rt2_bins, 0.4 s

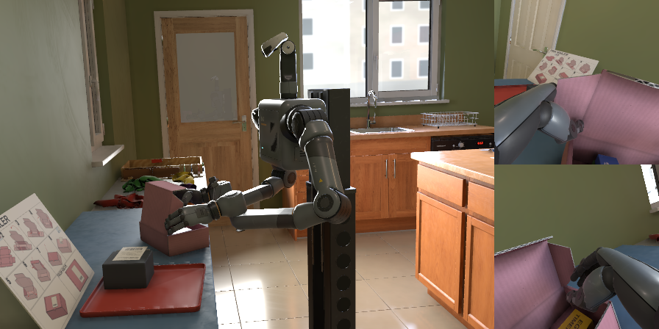R 495 -124 911, 78 47 -42, 60 -75 28, 19, tips 17 30 124, 25 65 125, 6 64 125, -14 62 122. L 521 102 910, 67 -54 -51, -72 -65 -24, 0, tips 19 -42 121, 24 -56 125, 6 -58 125, -14 -64 121. Base. Camera 720 1640 1351, -29 -94 -16, -95 30 -4

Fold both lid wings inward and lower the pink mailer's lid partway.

0 122 120 133 128 128 128 175 128 128 128 128 128 128 128 131 128 128 130 128 155 133 132 138 150 89 255 127 127 128 128 129 128 128 128 128 128 129 128 128 128 128
